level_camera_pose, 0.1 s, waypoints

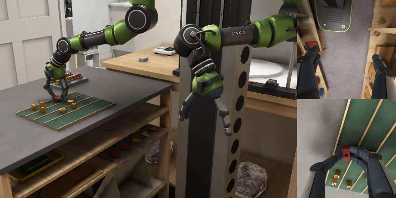R -397 498 1339, 0 100 0, 98 0 -18, 14, tips 0 -16 145, 12 15 146, -12 14 147. L 162 394 845, 0 100 0, 73 0 -68, 126, tips 0 75 145, 12 -74 147, -12 -74 147. Base. Camera 533, 0 36 93, 100 0 0
R401625585500600500598500482014t500500500i500500500m500500500 L541599461500600500573500432126t500500500i500500500m500500500 B500500500

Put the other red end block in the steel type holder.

R401624585500600500598500482000t500514494i500490495m500489495 L540599461500600500574500432126 B499500500
